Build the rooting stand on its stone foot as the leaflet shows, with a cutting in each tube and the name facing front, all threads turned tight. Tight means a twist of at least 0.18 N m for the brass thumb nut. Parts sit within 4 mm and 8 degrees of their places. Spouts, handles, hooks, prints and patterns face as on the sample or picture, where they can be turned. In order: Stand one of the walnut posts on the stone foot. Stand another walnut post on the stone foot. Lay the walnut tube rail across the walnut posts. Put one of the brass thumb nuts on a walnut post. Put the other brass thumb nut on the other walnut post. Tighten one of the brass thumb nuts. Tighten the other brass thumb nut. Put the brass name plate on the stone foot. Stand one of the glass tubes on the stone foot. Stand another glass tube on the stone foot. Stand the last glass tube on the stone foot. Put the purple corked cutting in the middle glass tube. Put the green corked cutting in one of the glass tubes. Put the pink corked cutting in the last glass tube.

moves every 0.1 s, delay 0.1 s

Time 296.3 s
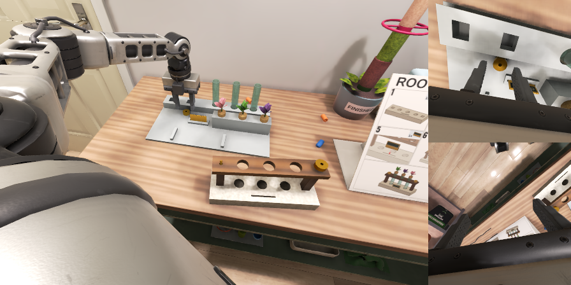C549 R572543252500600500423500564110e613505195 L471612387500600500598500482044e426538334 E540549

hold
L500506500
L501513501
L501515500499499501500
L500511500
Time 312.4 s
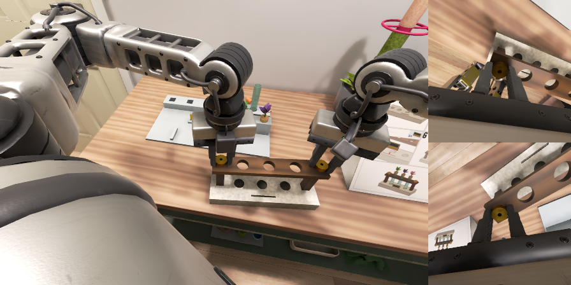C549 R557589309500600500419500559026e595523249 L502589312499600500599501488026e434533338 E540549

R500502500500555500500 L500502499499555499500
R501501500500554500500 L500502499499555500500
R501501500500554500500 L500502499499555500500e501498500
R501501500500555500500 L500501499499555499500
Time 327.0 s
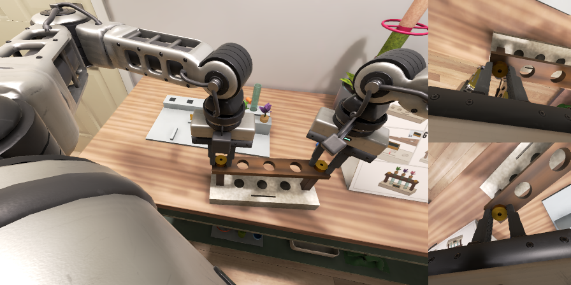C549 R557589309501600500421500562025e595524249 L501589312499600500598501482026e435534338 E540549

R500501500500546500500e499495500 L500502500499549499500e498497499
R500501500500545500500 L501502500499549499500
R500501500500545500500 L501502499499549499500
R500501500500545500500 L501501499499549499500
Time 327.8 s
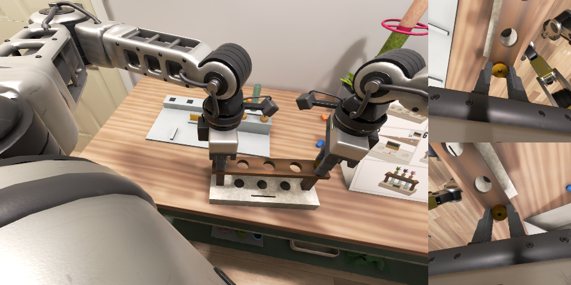C549 R557589309500600500546500589025e595521249 L501589312500600500491500400026e434533338 E540549

R501501500500545500500 L500501499499549500500
R500501500500545500500 L500501499498549500500
R500501500500545499500 L500501499498549500500
R500501500500545499500 L500501499499548500500
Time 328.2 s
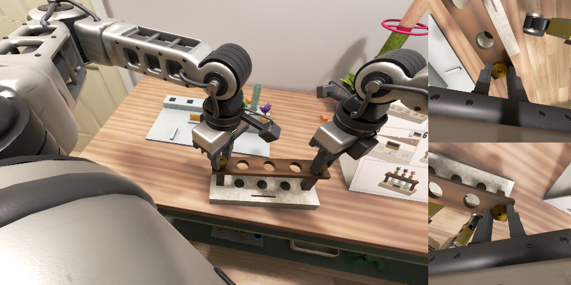C549 R557589309500600500592500539025e594519249 L502589312500600500425500434026e434532338 E540549

R501501500500545500500 L500501499499548500500
R501501500500545500500 L500501499499548501500
R501501500500540500500 L499501499499543500500e502497499
R501501500500533499500 L499501499499536500500
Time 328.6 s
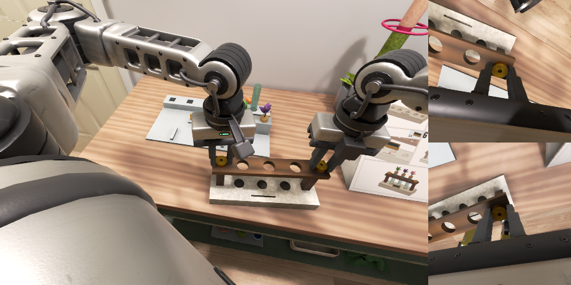C549 R557589309500600500596500472025e594518249 L502589312500600500400500501026e434533338 E540549

R501503500499526499500 L499503498500529500500
R501504501499521500500 L499504498500522500500
R501505501500519500500 L499505498499519500500
R501505501500519499500 L499505499499519501500
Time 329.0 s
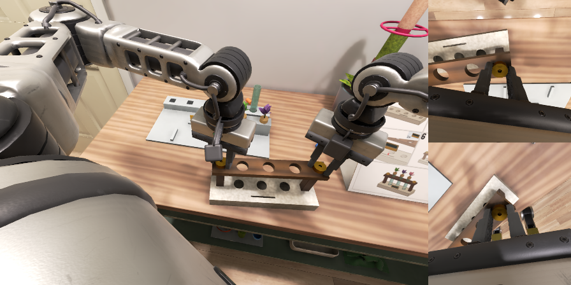C549 R557590309500600500574500432025e594517250 L502590312500600500412500547026e435533338 E540549

R501505501500519499500 L499505499499519501500
R501505501500518500500 L499505499499518500500
R501505500500512500500 L499505499499512500500
hold
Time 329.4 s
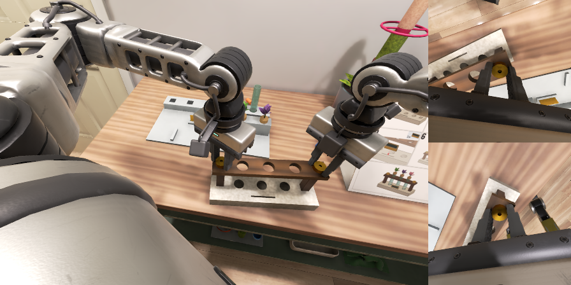C549 R557590309500600500554500416025e593517250 L502591312500600500427500569026e434533338 E540549

R501505500499502500500 L499504499499501501500
hold
hold
R501503500 L499503499
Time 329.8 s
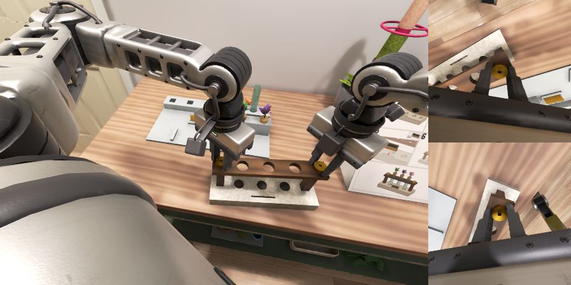C549 R557590309500600500552500415025e593517250 L502591312500600500429500570025e435533338 E540549

R501500500500501500511 L499501499499500500511
L499500499
hold
hold
hold
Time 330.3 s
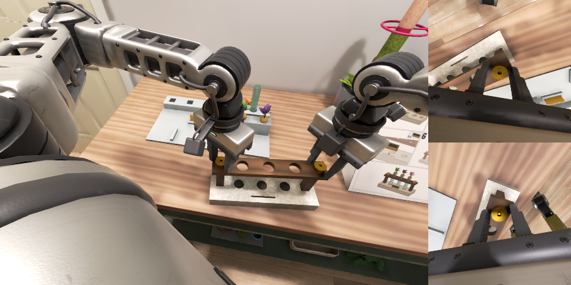C549 R557590309500600500551500414036e593517250 L501590312500600499429500571036e434533338 E540549

hold
L500500500500500500485
hold
hold
hold
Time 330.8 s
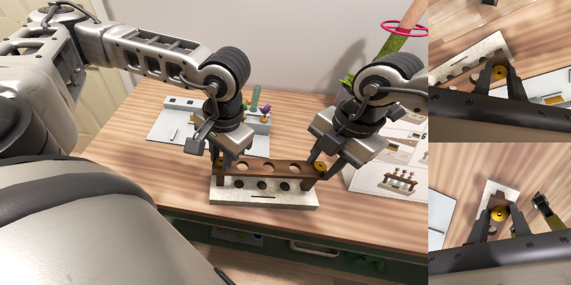C549 R557590309500600500551500414036e593517250 L501590312500600499429501570026e434533338 E540549

L500501500500500500495
L500504500
L500506500500503500500
L500506500500510500500
R500500501 L500506500500516500500
L500506500500519500500
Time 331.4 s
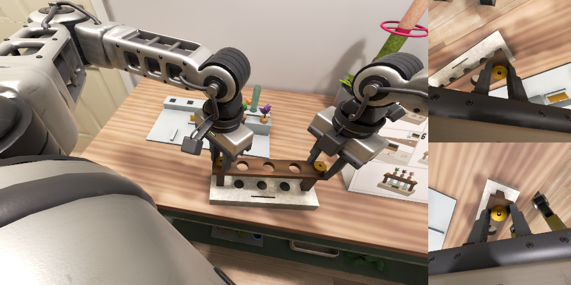C549 R557590309500600500551500414036e593517250 L501591312500600500438500579026e434533338 E540549

L500505500500517501500
hold
L500505500499504500500
hold
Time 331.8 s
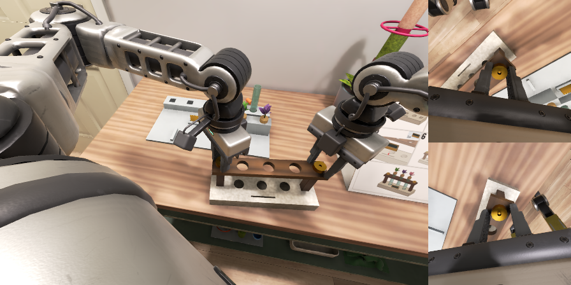C549 R557590309500600500551500414036e593517250 L501591312500600500450500587025e434533338 E540549

hold
L500502499
L500500499500501500511
hold
hold
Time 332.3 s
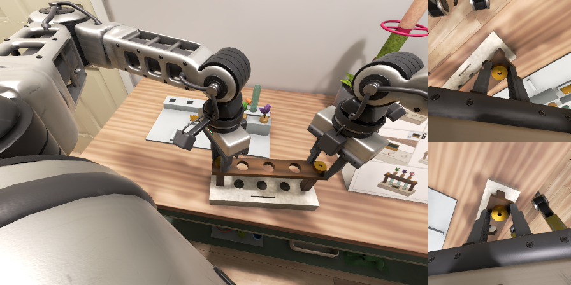C549 R557590309500600500551500414036e593516250 L501591312500600500451500587036e434533338 E540549

hold
hold
hold
R500497500 L500496500
R500492500 L500491501
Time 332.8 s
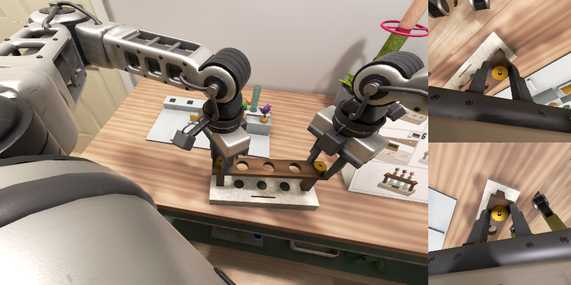C549 R557589309500600500551500414036e593516250 L501590312500600500451500587036e434533338 E540549

R500486500 L500486500e500490501
R501481498e499487496 L500482500500499500533
R505474491e505483489 L500482501500495500500
R510469482e512482481 L499484503500488500500
